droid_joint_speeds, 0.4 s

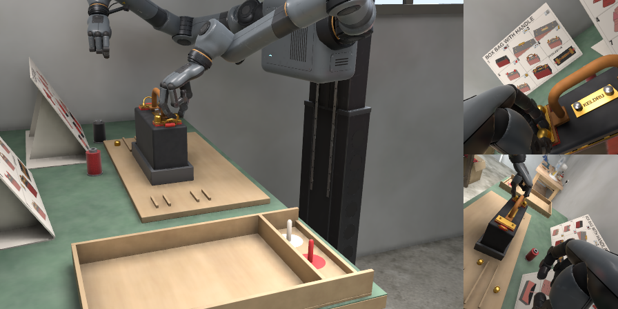R joints 31 70 -2 94 100 -91 -38, 559 -382 286, 0 0 -100, 50 87 0, 9, tips 17 29 107, 25 64 109, 6 44 75, -13 40 67. L joints 99 60 -104 125 51 -60 96, 554 43 193, 1 0 -100, -100 9 -1, 10, tips 17 -34 123, 25 -61 124, 6 -59 124, -13 -41 58. Torso joints 700. Base. Camera 1214 1166 519, -57 -76 -32, -80 60 1

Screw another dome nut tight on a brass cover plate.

[0.00, 0.00, 0.00, 0.01, 0.00, 0.00, 0.00, 0.91, 0.000, 0.000, 0.000, 0.000, 0.000, 0.000, 0.000, 0.000, 0.000, 0.000, 0.000, 0.000, 0.00, 0.00, 0.00, 0.01, 0.00, -0.01, 0.00, 1.00, -0.003, 0.026, 0.010, 0.000, -0.014, 0.006, 0.000, -0.012, 0.005, 0.000, -0.003, -0.003, 0.000, 0.000, 0.000, 0.000]
